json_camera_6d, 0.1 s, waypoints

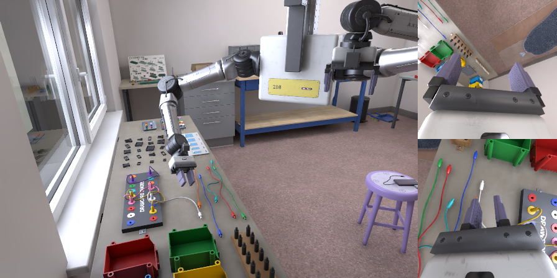R -83 165 1025, 30 81 -51, -85 -1 -52, 27. L 373 -137 706, 4 93 37, 87 15 -47, 94. Base. Camera 634, -4 -93 -37
{"right": {"position": [-0.083, 0.165, 1.025], "rotation": [0.424, -0.590, -0.687, -0.854, -0.008, -0.521], "gripper": 0.027}, "left": {"position": [0.373, -0.137, 0.706], "rotation": [0.492, -0.344, 0.800, 0.869, 0.153, -0.470], "gripper": 0.094}, "base": [0.000, 0.000, 0.000]}

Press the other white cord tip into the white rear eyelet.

{"right": {"position": [-0.061, 0.179, 1.022], "rotation": [0.208, -0.644, -0.737, -0.943, 0.070, -0.327], "gripper": 0.027}, "left": {"position": [0.372, -0.137, 0.706], "rotation": [0.492, -0.344, 0.800, 0.870, 0.153, -0.469], "gripper": 0.094}, "base": [0.000, 0.000, 0.000]}
